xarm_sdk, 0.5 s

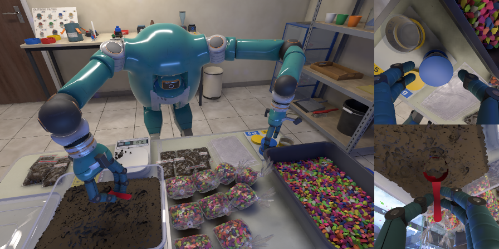R 667 -237 147, 13 25 -96, -80 60 5, 8, tips 0 -13 144, 12 13 147, -12 13 146. L 496 338 75, 1 0 -100, 66 -75 0, 73, tips 0 46 145, 12 -45 147, -12 -45 147. Base. Camera 1019 -131 576, -80 19 -56, 24 97 -1
right.set_servo_cartesian([666.7, -237.5, 146.8, 176.8, 16.2, -127.6])
right.set_gripper_position(56)
right.move_thumb(0.0, -12.7, 144.2)
right.move_index(11.5, 12.9, 146.5)
right.move_middle(-11.5, 12.6, 145.8)
left.set_servo_cartesian([496.4, 338.5, 74.9, 179.8, -0.2, 41.6])
left.set_gripper_position(494)
left.move_thumb(0.0, 45.6, 145.2)
left.move_index(11.5, -44.9, 146.6)
left.move_middle(-11.5, -44.8, 146.7)
base.move(0.0, 0.0, 0.0)

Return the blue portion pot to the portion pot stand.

right.set_servo_cartesian([666.7, -237.5, 146.9, 176.9, 16.2, -127.6])
right.set_gripper_position(0)
right.move_thumb(0.0, 9.6, 132.4)
right.move_index(11.5, -5.2, 138.4)
right.move_middle(-11.5, -8.1, 136.1)
left.set_servo_cartesian([499.0, 387.0, 114.7, 179.8, -0.2, 41.6])
left.set_gripper_position(496)
left.move_thumb(0.0, 45.3, 145.2)
left.move_index(11.5, -45.3, 146.7)
left.move_middle(-11.5, -45.4, 146.6)
base.move(-0.1, 0.0, 0.0)
